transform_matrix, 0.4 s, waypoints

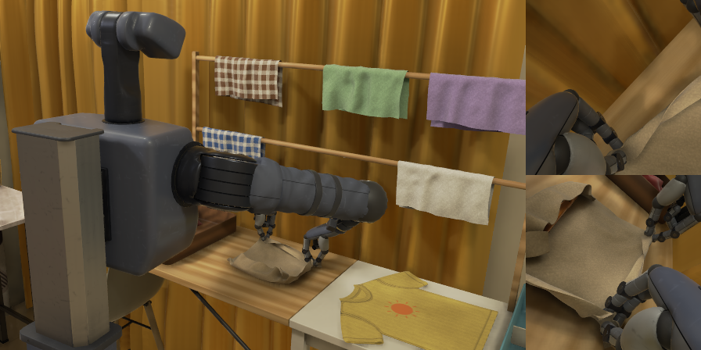R 600 -215 16, 1 2 -100, 15 99 2, 0, tips 17 43 122, 23 58 125, 6 56 124, -10 43 56, -22 42 50. L 641 -31 41, 7 -3 -100, -93 37 -8, 0, tips 15 -40 123, 17 -53 124, 7 -45 63, -10 -43 56, -22 -42 51. Base. Camera -715 -689 680, 86 43 -28, 46 -89 4
right matrix: -0.989 0.146 0.006 0.600 0.146 0.989 0.019 -0.215 -0.003 0.020 -1.000 0.016; gripper: 0.000; thumb: 0.017 0.043 0.122; index: 0.023 0.058 0.125; middle: 0.006 0.056 0.124; ring: -0.010 0.043 0.056; little: -0.022 0.042 0.050
left matrix: -0.367 -0.928 0.070 0.641 -0.930 0.365 -0.029 -0.031 0.001 -0.075 -0.997 0.041; gripper: 0.000; thumb: 0.015 -0.040 0.123; index: 0.017 -0.053 0.124; middle: 0.007 -0.045 0.063; ring: -0.010 -0.043 0.056; little: -0.022 -0.042 0.051
base: 0.000 0.000 0.000

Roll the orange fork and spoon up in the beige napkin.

right matrix: -0.989 0.146 0.006 0.601 0.146 0.989 0.019 -0.215 -0.003 0.019 -1.000 0.025; thumb: 0.017 0.055 0.118; index: 0.021 0.048 0.122; middle: 0.005 0.049 0.121; ring: -0.010 0.044 0.056; little: -0.021 0.041 0.051
left matrix: -0.367 -0.928 0.070 0.641 -0.930 0.365 -0.028 -0.030 0.001 -0.075 -0.997 0.040; thumb: 0.017 -0.050 0.119; index: 0.018 -0.043 0.120; little: -0.021 -0.041 0.052
base: 0.000 0.000 -0.001
